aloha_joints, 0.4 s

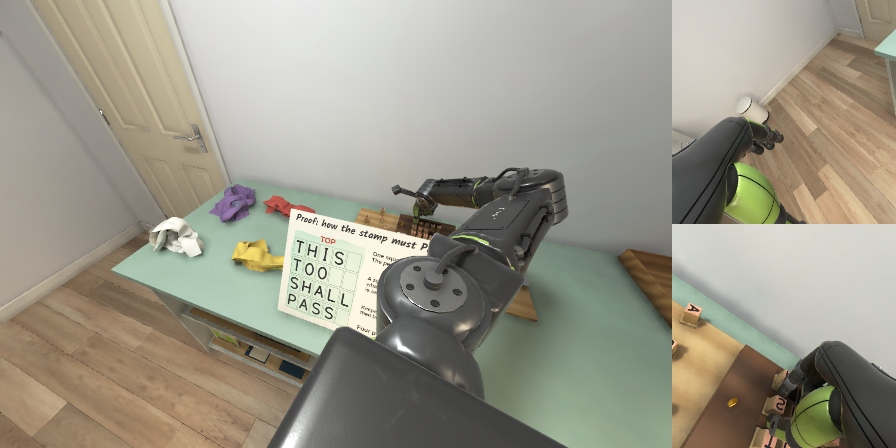R joints 83 113 -117 72 63 -37 68, 127 -817 59, 0 -1 -100, 9 -100 1, 10, tips 15 29 124, 15 64 125, 7 45 63, -10 43 56, -22 42 51. L joints 90 52 -56 100 69 -97 40, 524 267 374, 0 0 -100, -100 0 0, 96, tips 15 12 123, 21 -106 124, 4 -106 125, -13 -107 122, -28 -104 102. Torso joints 457. Base. Head -60 40. Camera 63 -76 615, 38 -66 -65, -87 -50 0
[1.572, 0.906, -0.978, 1.747, 1.207, -1.689, 0.704, 1.00, 0.015, 0.012, 0.123, 0.021, -0.106, 0.124, 0.004, -0.106, 0.125, -0.013, -0.107, 0.122, -0.028, -0.104, 0.102, 1.453, 1.966, -2.039, 1.264, 1.099, -0.641, 1.194, 0.11, 0.015, 0.029, 0.124, 0.015, 0.064, 0.125, 0.007, 0.045, 0.063, -0.010, 0.043, 0.056, -0.022, 0.042, 0.051, 0.457, 0.000, 0.000, 0.000, -1.052, 0.701]

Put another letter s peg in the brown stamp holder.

[1.572, 0.906, -0.978, 1.747, 1.207, -1.689, 0.703, 1.00, 0.015, 0.012, 0.123, 0.021, -0.106, 0.124, 0.004, -0.106, 0.125, -0.013, -0.107, 0.122, -0.028, -0.104, 0.102, 1.428, 1.989, -1.945, 1.308, 1.083, -0.734, 1.216, 0.11, 0.015, 0.029, 0.124, 0.015, 0.064, 0.125, 0.007, 0.043, 0.066, -0.010, 0.042, 0.058, -0.022, 0.042, 0.051, 0.457, 0.000, 0.000, 0.000, -1.050, 0.700]
